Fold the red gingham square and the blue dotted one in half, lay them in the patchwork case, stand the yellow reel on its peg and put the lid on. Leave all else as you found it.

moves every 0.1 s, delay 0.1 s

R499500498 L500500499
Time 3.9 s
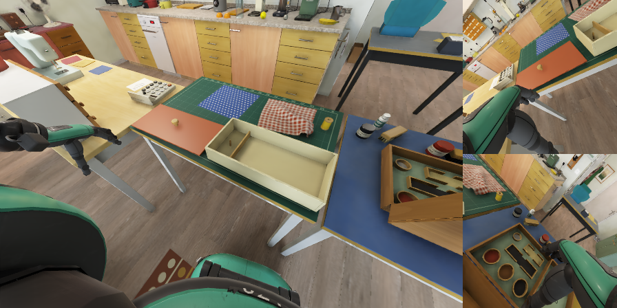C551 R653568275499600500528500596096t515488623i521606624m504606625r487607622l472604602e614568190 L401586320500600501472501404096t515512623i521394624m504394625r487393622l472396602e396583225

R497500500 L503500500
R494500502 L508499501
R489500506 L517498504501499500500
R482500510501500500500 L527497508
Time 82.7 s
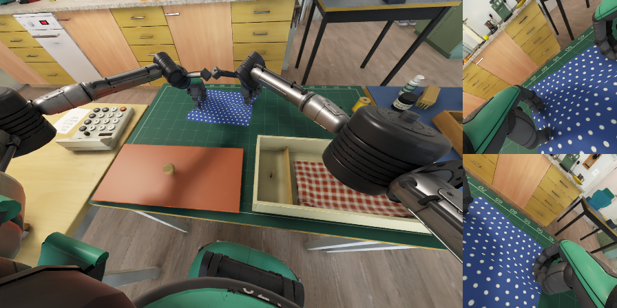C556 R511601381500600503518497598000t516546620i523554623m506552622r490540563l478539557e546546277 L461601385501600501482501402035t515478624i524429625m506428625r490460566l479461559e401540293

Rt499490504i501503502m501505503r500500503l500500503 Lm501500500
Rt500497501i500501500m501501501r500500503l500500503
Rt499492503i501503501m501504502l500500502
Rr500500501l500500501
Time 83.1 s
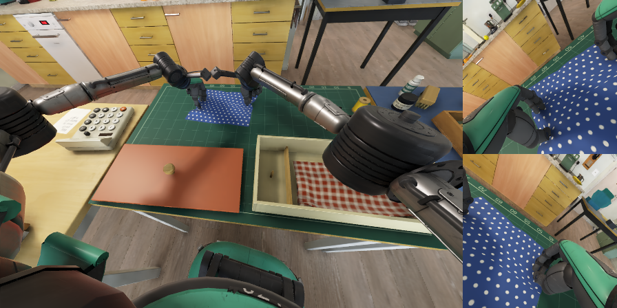C556 R511601381500600503518497598000t515542622i523554624m506554624r490540565l479539559e546546278 L461601385501600501482501402034t515478625i524429625m507429625r490460566l479461559e401540293

Rt500494502i501504502
Rt500494502
Rt500494502
Rt500493502i501504501
Rt500493502 Lt498503500
Rt500493502
Rt500492502 Lt497503500
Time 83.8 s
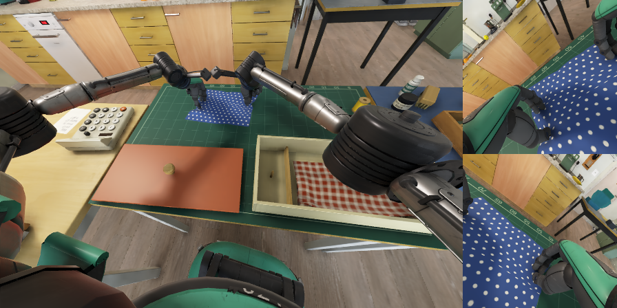C556 R511601381500600504518496598002t515539624i524557625m506557625r490540566l479539560e546546278 L461601385501600501482501402034t515478625i524429625m507429625r490460566l479461559e401540294

Ri501502501
Rt499491502
Li499500500
Lt498503500
Rt499491503
hold
Rt499490502i500501500 Lt498503500
Ri499499500
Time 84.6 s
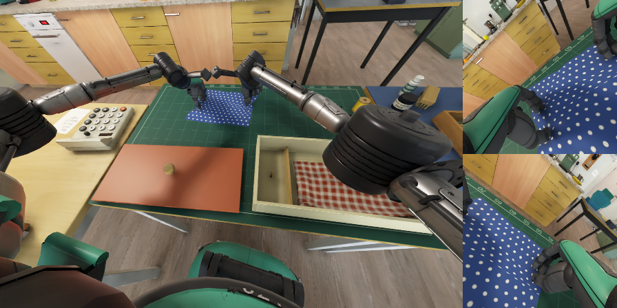C556 R511601381500600504518496598005t515538625i524559626m506557625r490540566l479539560e546545278 L461601385501600501482501402034t515478624i523429625m507429625r490460566l479461559e401540293

Ri499498499 Li500499500
Lm499500500
Rt499490502
hold
Rt498490502 Lt498503501
Rt498489502
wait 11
Rt499490502
hold
hold
Lt498504500
hold
hold
hold
hold
Rt500501501i500496500m500496500 Li501500500
Rt500504500 L498504498t498504501
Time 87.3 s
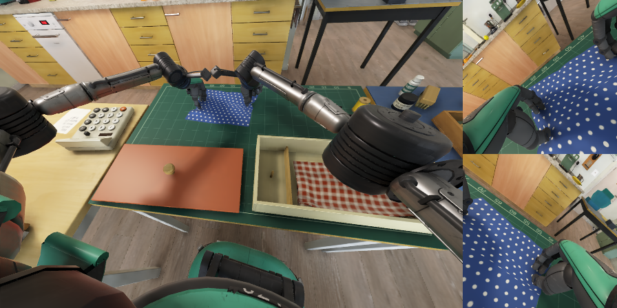C556 R511601381500600504518496598005t515537624i524557625m506557625r490540566l479539560e545545278 L461601385501600501482501402035t515478624i523428625m506429625r490460566l479461559e401540293

Rt500505500i500495500m500496500
Rt500506500i500495500m500496500
Rt501507500i500495500m500496501
Rt501507499i500495499m500495500 Li499500500
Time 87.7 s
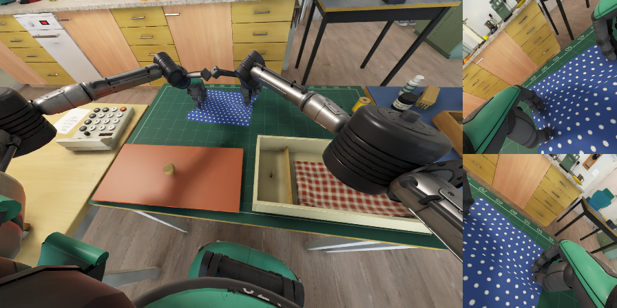C556 R511601381500600503518497598000t514540625i524552626m507552625r490540566l479539560e546545278 L461601385501600501482501402034t515477624i524428625m506429625r490460566l479461559e401540294

Rt501508497i499496498m499497498
Rt502519494i497492497m499491496r500500498l500500498
Rt503529489i496488495m498487493r500500497l501500497
R502503497t504533486i496487494m498486492
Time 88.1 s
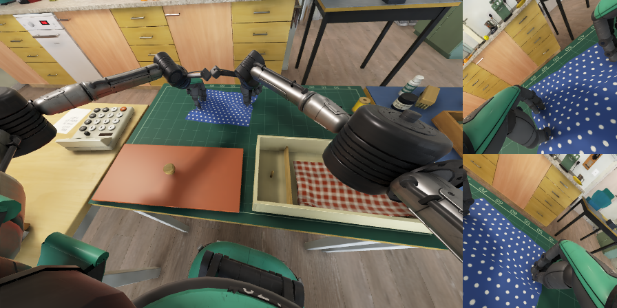C556 R511601381500600503518497598000t514541626i524548625m506549625r490540565l478539559e546545278 L461601385501600501482501402034t515477624i523428625m506429625r490460566l479461559e401540294

Ri495489495m497487492r500500497l501501497
Rr500500497
Ri498487494r500500497l500500498 Lt498505500
Rr500500497l500500498
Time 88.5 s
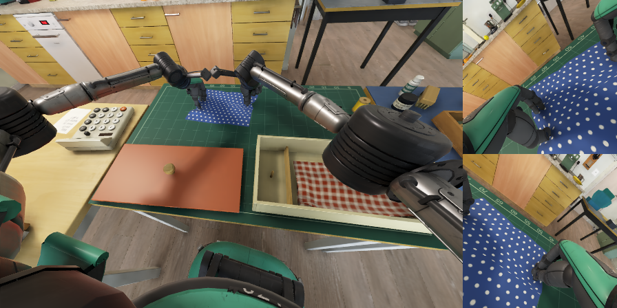C556 R511601381500600503518497598000t514542626i522546624m507548625r491540561l479540555e546545278 L461601385501600501482501402034t515478625i523428625m506429625r490460566l479461559e401540294

Rl500500498
Rr499501498l500501498
Rr499501498l500501498
hold
Rr500501499l500501499
Rr500502499 Lt497505501
